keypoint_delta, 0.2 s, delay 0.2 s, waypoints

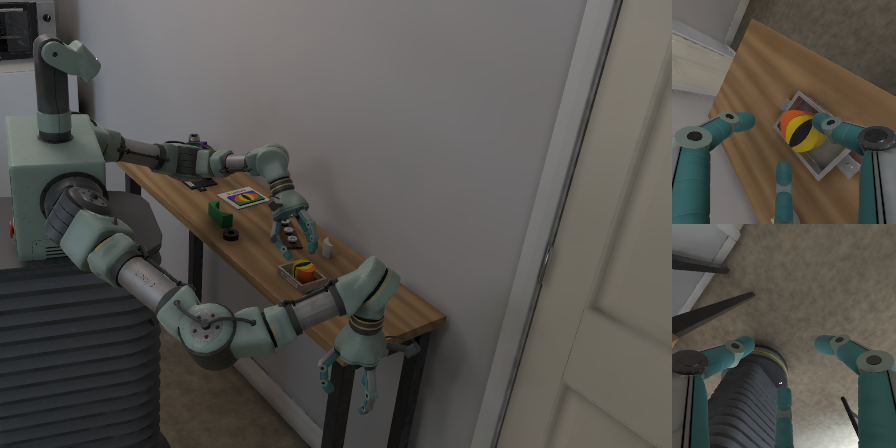R 130 879 1052, -2 100 3, -60 1 -80, 70, tips 0 -43 147, 38 22 147, -37 22 147. L 19 886 1574, 42 72 -55, -91 31 -29, 67, tips 0 41 147, 36 -21 147, -35 -21 147. Base. Camera 971, 5 46 89, 99 -11 0

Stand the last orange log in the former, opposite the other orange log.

R500499500502500504497501497t500500500i499500500m500500500 L452474570519508513515509545t500500500i501500500m500500500 B500499500
